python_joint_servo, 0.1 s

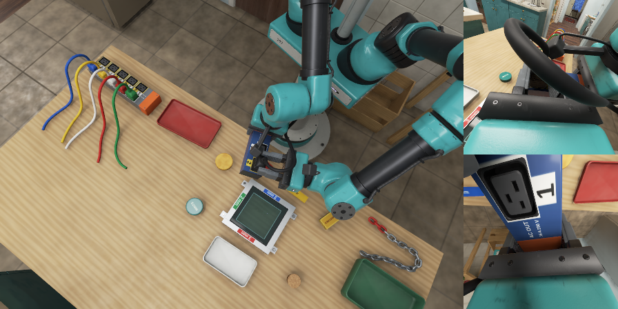R joints -42 51 91 -29 58 27, 579 136 172, 7 -16 -98, 55 -82 17, 55. L joints 16 36 98 90 64 -140, 659 223 228, 56 -83 -1, -83 -56 4, 33. Camera 885 317 895, -25 -24 -94, -75 66 4
right.servo_j([-0.728, 0.899, 1.590, -0.502, 1.016, 0.472])
right.gripper.move(0.055)
left.servo_j([0.276, 0.625, 1.703, 1.576, 1.115, -2.440])
left.gripper.move(0.033)

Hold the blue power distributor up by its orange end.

right.servo_j([-0.728, 0.893, 1.596, -0.507, 1.006, 0.479])
right.gripper.move(0.045)
left.servo_j([0.273, 0.626, 1.702, 1.577, 1.111, -2.440])
left.gripper.move(0.023)
